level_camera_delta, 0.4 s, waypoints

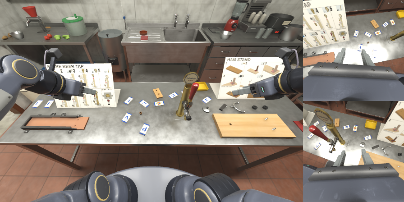R 365 324 340, -24 79 57, 92 0 39, 50. L -266 325 340, 16 79 60, 97 0 -26, 50. Base. Head 0 49. Camera 657, 0 75 66, 100 0 0

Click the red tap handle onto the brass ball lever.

done
